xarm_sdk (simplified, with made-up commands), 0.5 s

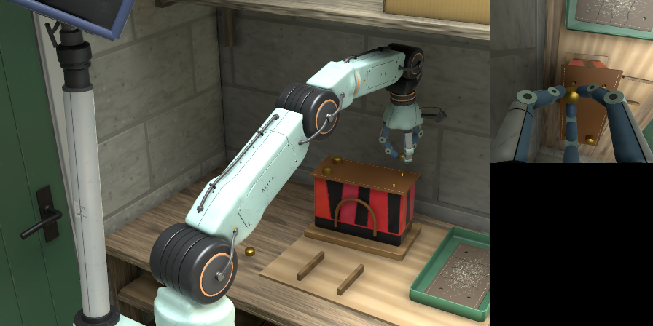R 684 -100 245, 12 -1 -99, -93 36 -11, 21, tips 0 -19 146, 16 9 145, -16 9 145. Base. Camera -788 -693 990, 73 53 -44, 57 -82 -5
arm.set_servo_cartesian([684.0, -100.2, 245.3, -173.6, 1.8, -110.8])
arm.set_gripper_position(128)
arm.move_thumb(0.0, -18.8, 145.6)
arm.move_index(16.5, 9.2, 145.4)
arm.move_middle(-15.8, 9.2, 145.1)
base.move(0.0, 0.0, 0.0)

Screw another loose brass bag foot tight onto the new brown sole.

arm.set_servo_cartesian([685.2, -99.9, 224.6, -177.0, 1.0, -109.8])
arm.set_gripper_position(40)
arm.move_thumb(0.0, -10.1, 141.6)
arm.move_index(5.5, 3.2, 139.9)
arm.move_middle(-5.0, 1.5, 138.6)
base.move(0.1, 0.0, 0.0)
